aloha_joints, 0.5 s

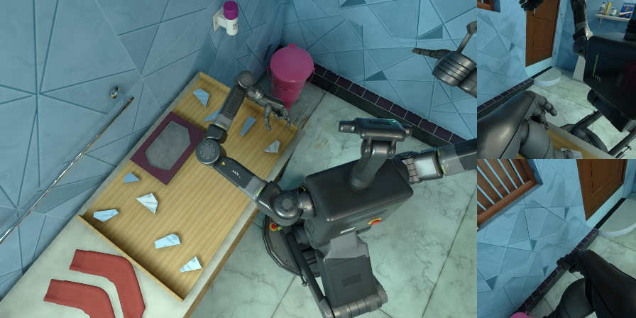R joints 32 135 27 121 -78 97 -15, 385 -378 366, 80 -5 -59, -28 -92 -29, 96, tips 15 -12 123, 21 106 124, 4 106 125, -13 107 122, -28 104 102. L joints 96 37 -74 84 145 -100 -25, 403 116 123, -74 5 -67, 15 99 -9, 42, tips 15 -8 125, 15 -86 125, 6 -44 74, -10 -40 66, -22 -39 59. Torso joints 141. Base. Camera -20 391 1103, 33 -8 -94, -30 -95 -3
[1.679, 0.644, -1.286, 1.462, 2.531, -1.748, -0.445, 0.43, 0.015, -0.008, 0.125, 0.015, -0.086, 0.125, 0.006, -0.044, 0.074, -0.010, -0.040, 0.066, -0.022, -0.039, 0.059, 0.558, 2.351, 0.467, 2.114, -1.354, 1.697, -0.269, 1.00, 0.015, -0.012, 0.123, 0.021, 0.106, 0.124, 0.004, 0.106, 0.125, -0.013, 0.107, 0.122, -0.028, 0.104, 0.102, 0.141, 0.000, 0.000, 0.000]

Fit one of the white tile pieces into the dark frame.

[1.652, 0.539, -1.351, 1.497, 2.419, -1.922, -0.660, 0.43, 0.015, -0.008, 0.124, 0.015, -0.085, 0.125, 0.006, -0.043, 0.074, -0.010, -0.040, 0.065, -0.021, -0.039, 0.060, 0.558, 2.350, 0.467, 2.114, -1.354, 1.697, -0.269, 1.00, 0.015, -0.012, 0.123, 0.021, 0.106, 0.124, 0.004, 0.106, 0.125, -0.013, 0.107, 0.122, -0.028, 0.104, 0.102, 0.141, 0.000, 0.000, 0.000]
